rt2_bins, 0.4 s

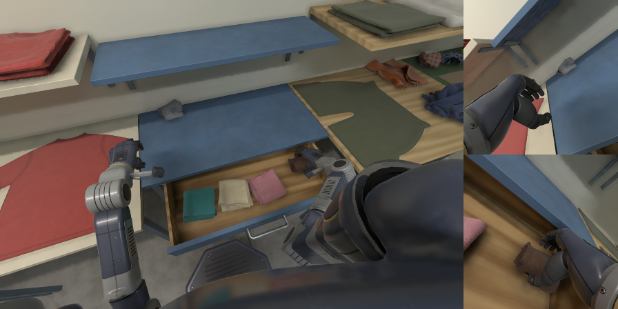R 404 -474 721, 20 -1 -98, 98 -4 20, 72, tips 15 3 124, 21 90 125, 4 91 125, -12 91 121, -28 93 108. L 511 177 932, 47 0 -89, -89 1 -47, 41, tips 15 -19 125, 21 -74 125, 4 -75 125, -12 -75 122, -28 -77 110. Base. Head -18 56. Camera 100 -23 1431, 53 -17 -83, -31 -95 0

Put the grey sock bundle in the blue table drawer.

0 128 128 137 128 122 128 63 128 128 128 128 128 128 128 128 128 128 128 128 128 128 128 128 128 128 128 128 128 146 128 128 128 128 128 128 128 128 128 128 128 128 128 128 128 128 128 128 128 128
